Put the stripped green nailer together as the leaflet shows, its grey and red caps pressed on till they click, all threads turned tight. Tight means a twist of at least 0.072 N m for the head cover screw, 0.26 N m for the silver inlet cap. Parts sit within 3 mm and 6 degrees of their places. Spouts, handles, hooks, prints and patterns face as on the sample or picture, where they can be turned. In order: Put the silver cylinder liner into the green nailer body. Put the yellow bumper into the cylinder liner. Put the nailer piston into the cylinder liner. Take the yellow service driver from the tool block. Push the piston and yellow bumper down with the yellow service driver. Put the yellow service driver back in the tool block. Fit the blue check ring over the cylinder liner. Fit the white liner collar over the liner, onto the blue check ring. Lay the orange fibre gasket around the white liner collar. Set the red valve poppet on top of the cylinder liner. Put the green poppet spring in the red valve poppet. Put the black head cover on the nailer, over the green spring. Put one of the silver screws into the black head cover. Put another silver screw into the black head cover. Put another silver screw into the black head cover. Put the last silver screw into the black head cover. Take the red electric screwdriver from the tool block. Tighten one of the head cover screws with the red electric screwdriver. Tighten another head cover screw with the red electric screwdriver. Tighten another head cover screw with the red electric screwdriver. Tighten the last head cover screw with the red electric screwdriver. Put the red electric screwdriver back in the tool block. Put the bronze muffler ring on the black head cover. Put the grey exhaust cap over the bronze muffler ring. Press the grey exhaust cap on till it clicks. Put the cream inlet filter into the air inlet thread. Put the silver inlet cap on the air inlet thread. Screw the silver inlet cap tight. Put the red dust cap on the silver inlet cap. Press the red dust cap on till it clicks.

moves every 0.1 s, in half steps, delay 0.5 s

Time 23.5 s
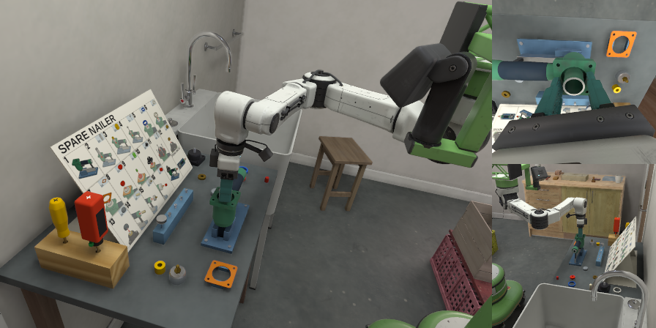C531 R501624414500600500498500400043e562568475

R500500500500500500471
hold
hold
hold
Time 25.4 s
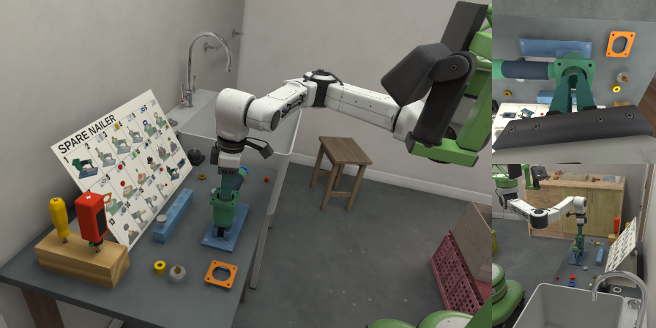C531 R502623414500600500498500400014e562568475

R500456500
R500456500
R500470500
R500484500
hold
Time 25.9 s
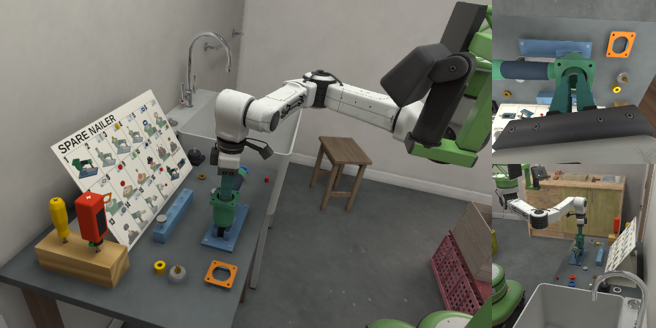C531 R502623414500600500498500400014e562567475

hold
hold
hold
hold
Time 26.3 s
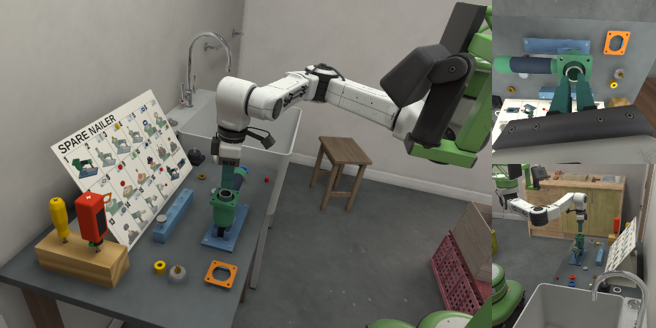C531 R501616414500600500498500400014e562563476

R501500498
hold
hold
R500500500
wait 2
B501503500
B504511500
B509522500
B514534500
B517543500
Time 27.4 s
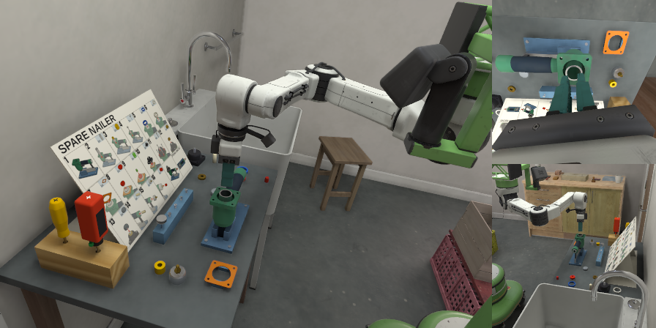C531 R501615414500600500498500400014e562562475

B520550500
B522555500
B523558500
B523558500
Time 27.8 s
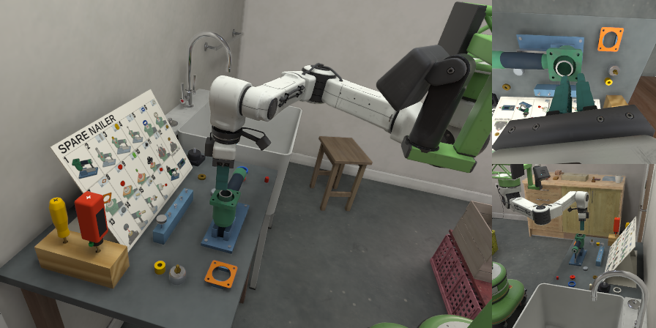C531 R497615408500600500498500400014e558563471

B522556500
B520551500
B517543500
B513533500
